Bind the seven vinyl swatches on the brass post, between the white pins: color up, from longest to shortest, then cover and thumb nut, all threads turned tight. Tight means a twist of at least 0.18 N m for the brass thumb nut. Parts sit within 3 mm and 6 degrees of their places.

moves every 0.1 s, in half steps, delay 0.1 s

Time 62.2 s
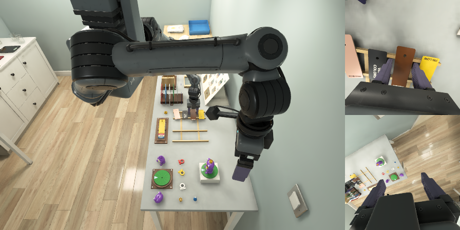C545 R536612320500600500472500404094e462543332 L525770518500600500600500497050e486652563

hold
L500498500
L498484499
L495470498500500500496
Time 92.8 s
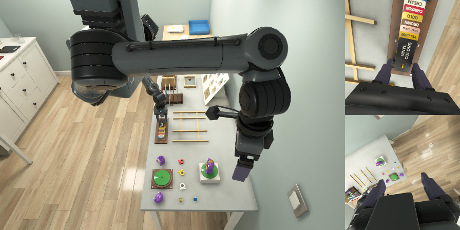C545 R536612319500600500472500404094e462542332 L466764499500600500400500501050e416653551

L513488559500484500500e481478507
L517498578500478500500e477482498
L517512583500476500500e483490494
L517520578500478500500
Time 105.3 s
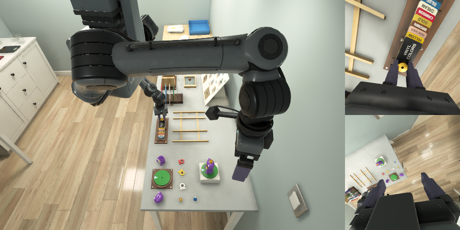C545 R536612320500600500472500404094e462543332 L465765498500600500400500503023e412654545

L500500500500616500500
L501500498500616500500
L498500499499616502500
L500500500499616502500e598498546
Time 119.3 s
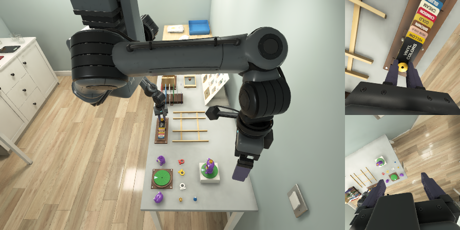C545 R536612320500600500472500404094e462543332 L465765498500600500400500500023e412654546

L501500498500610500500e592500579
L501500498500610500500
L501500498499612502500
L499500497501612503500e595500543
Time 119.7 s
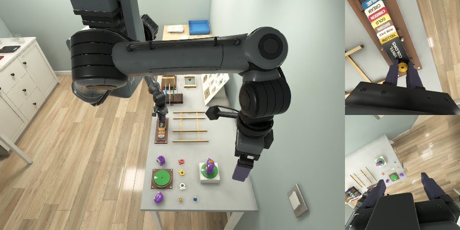C545 R536612320500600500472500404094e462542332 L466765498501600500427500568023e427654558

L499500497500610500500
L498500499500610500500
L498500499500610500500
L500500500502610501500
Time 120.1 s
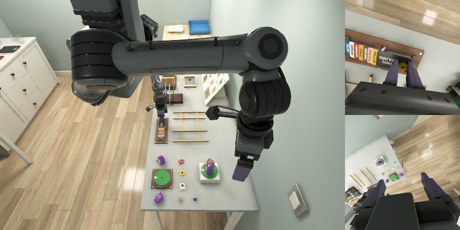C545 R536612320500600500472500404094e462542332 L466765498501600500504500600023e447653566

L500500500501610503500
L499500502502610501500
L499500502500612500500
L499500502502610501500
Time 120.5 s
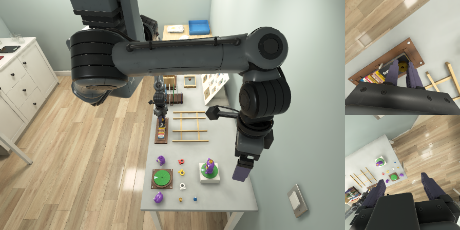C545 R536612320500600500472500404094e462542332 L465765498500600500585500553023e464653568

L500500500502610501500e555498494
L500500500502612501500
L500500500500610500500
L500500500500610500500
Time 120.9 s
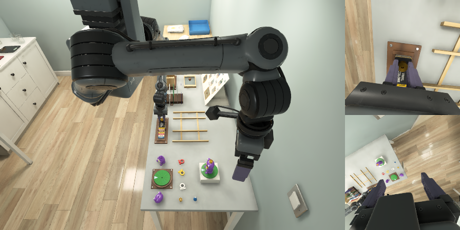C545 R536612320500600500472500404094e462542332 L465765498500600500596500471023e476652566

L500500500502610501500
L500500500500612500500
L500500500500612500500
L500500500502610501500
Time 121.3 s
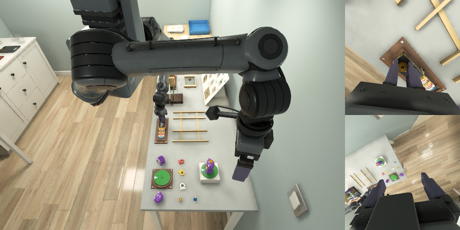C545 R536612320500600500472500404094e462542332 L465765498500600500550500413023e482652565

L498500499502610501500
L500500500500612500500e547496479
L500500500500610500500
L501500498502600501500
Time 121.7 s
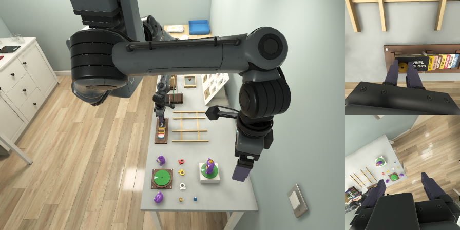C545 R536612320500600500472500404094e462542332 L466765498500600500457500410023e494651560

L499500497502588501500
L498500499502582501500
L498500499500578500500
L498500499499570502500
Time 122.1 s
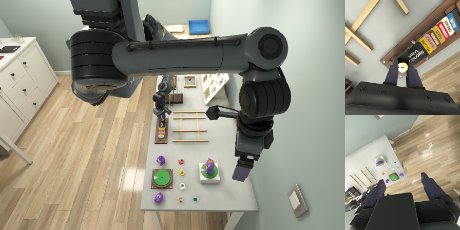C545 R536612320500600500472500404094e462542332 L466765498501600500415501447023e499650556

L498500499499562502500
L498500499500550500500
L498500499500538500500
L498500499499522502500e503500497
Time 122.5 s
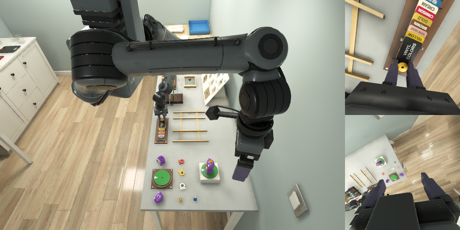C545 R536612320500600500472500404094e462542332 L466766498501600500401501486024e505650552

hold
L498500499500502500500
hold
hold
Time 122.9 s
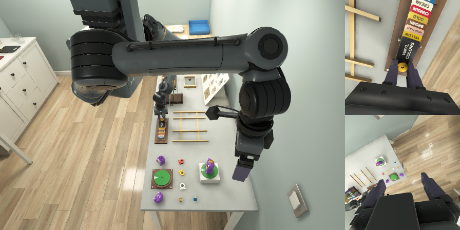C545 R536611320500600500472500404094e462543332 L466766498501600500400501492024e505650552

L498500499500502500512
hold
hold
hold
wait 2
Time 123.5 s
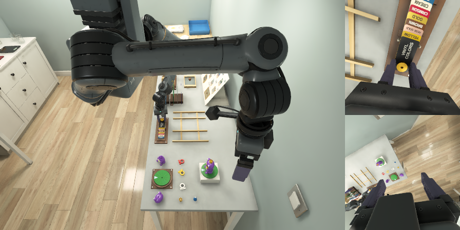C545 R536612320500600500472500404094e462543332 L465766498500600500400500492036e505650552

L502498501500500500514
L500486500
L501472498
L505448498
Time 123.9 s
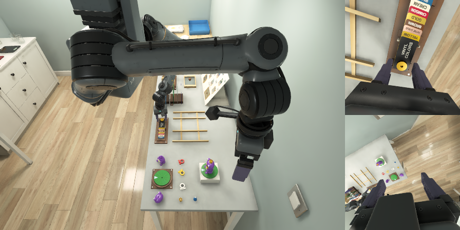C545 R536612320500600500472500404094e462543332 L465763498500600500400500492050e505649553

L511428494
L522416490
L525414487
L525430489
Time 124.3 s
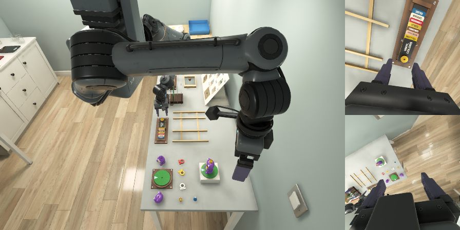C545 R536612320500600500472500404094e462543332 L469747496500600499400500492050e506642559

L518454490
L510478493
L503494499
hold
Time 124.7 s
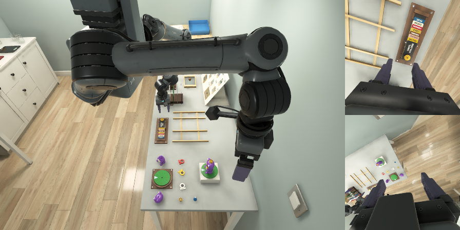C545 R536612319500600500472500404094e462543332 L472738494500600500400500492050e507638561

hold
hold
hold
hold
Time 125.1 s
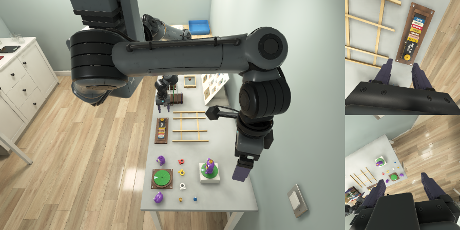C545 R536612320500600500472500404094e462543332 L472738494500600500400500492050e507638561

hold
hold
hold
hold
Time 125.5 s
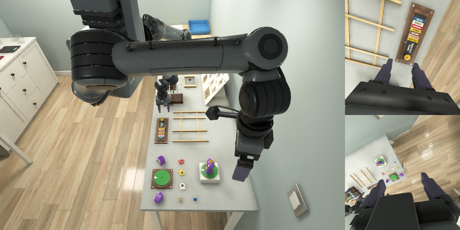C545 R536612320500600500472500404094e462543332 L472738494500600500400500492050e507638561

done
